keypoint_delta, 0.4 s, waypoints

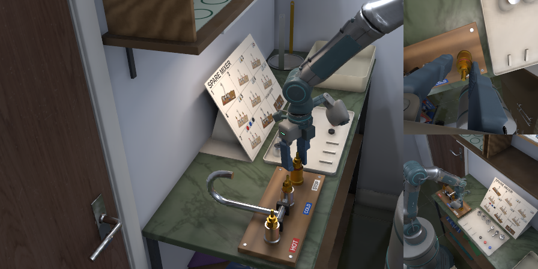R 224 834 1105, 6 100 4, 84 -7 53, 38. Base. Camera 924, -4 55 84, 100 8 0

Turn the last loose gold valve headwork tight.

R499500500532498519469503479 B500500500
